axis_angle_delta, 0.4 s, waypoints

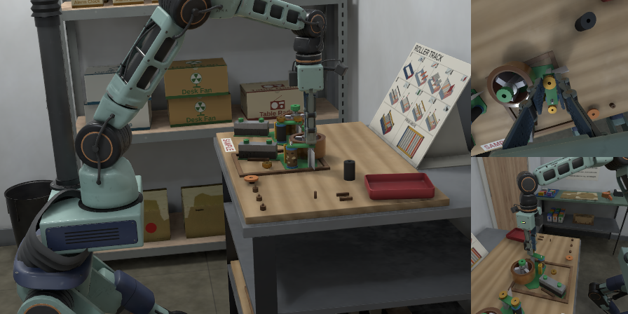R 536 132 111, 1 0 -100, -11 -99 0, 23. Base. Camera 160 -1558 614, 10 95 -31, 99 -12 -5

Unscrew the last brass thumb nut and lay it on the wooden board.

position: 0.0 0.0 0.2; rotation: -0.01 0.00 1.00 32.1; gripper: 1.5
base: 0.0 0.0 0.0
